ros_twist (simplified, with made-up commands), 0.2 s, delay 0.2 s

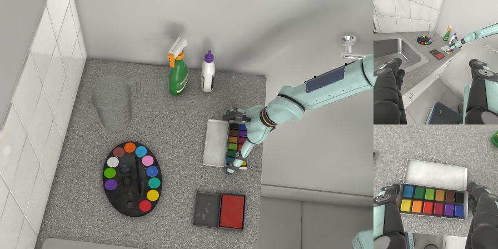R 484 -591 933, 49 -17 -86, -24 -97 5, 152, tips 0 -94 174, 15 86 178, -15 91 177. L 498 64 1181, 25 -90 -35, -85 -37 37, 152, tips 0 92 177, 15 -91 178, -15 -91 178. Camera 797 239 2419, -11 -52 -85, -98 19 1

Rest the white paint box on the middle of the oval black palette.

right_twist: {linear: {x: 0.000, y: 0.000, z: 0.000}, angular: {x: 0.00, y: 0.00, z: 0.00}}
right_gripper: {position: 0.114}
right_thumb: {thumb_x: 0.000, thumb_y: 0.140, thumb_z: 0.043}
right_index: {index_x: 0.000, index_y: -0.109, index_z: 0.025}
right_middle: {middle_x: 0.000, middle_y: -0.107, middle_z: 0.024}
left_twist: {linear: {x: 0.000, y: 0.000, z: 0.000}, angular: {x: 0.00, y: 0.00, z: 0.00}}
left_gripper: {position: 0.152}
left_thumb: {thumb_x: 0.000, thumb_y: 0.000, thumb_z: 0.000}
left_index: {index_x: 0.000, index_y: 0.000, index_z: 0.000}
left_middle: {middle_x: 0.000, middle_y: 0.000, middle_z: 0.000}
